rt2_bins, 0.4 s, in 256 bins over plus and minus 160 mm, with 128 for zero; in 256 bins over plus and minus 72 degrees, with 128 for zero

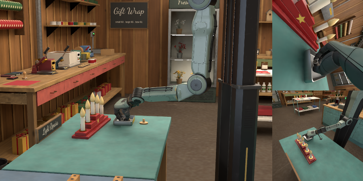R 399 -392 33, -19 -51 -84, 68 -68 26, 18, tips 18 36 149, 31 73 150, 9 73 150, -13 50 71. Camera 703 1741 567, -17 -97 -17, -98 17 0

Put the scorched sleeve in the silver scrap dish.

0 126 130 161 131 124 129 198 128 124 128 128 132 128 128 132 128 128 128 130
